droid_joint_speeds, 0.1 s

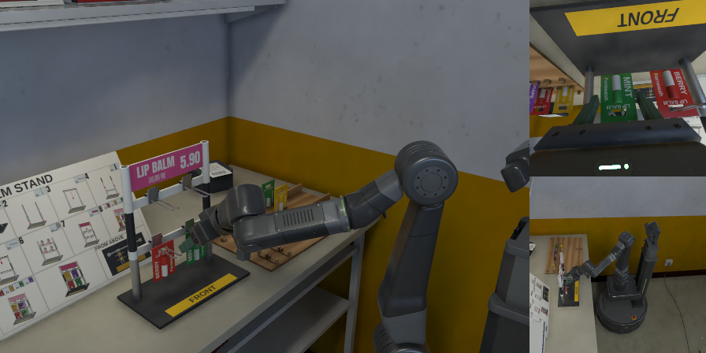R joints -35 8 98 -42 42 62, 541 153 101, 73 -4 -68, 6 100 1, 69. Torso joints 163. Base. Camera -225 885 708, 56 -73 -38, -79 -61 1

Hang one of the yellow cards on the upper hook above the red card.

[-0.21, -0.24, 0.10, 0.00, 0.24, 0.08, 0.38, 0.000, 0.000, 0.000, 0.00]
